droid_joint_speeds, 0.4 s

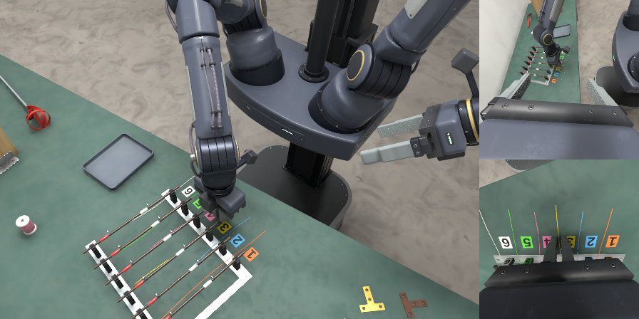R joints -31 64 4 76 -26 54 54, 482 90 821, 0 0 -100, 5 100 0, 8. L joints 37 -6 -4 102 35 89 40, 342 319 1125, 33 -72 -61, -92 -11 -37, 110. Torso joints 487. Camera 788 397 1579, -48 -39 -79, -64 76 1

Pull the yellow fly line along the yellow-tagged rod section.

[0.01, 0.03, -0.01, 0.01, -0.01, -0.04, 0.00, 0.95, 0.00, 0.00, 0.00, 0.00, 0.00, 0.00, 0.00, 0.00, 0.000]
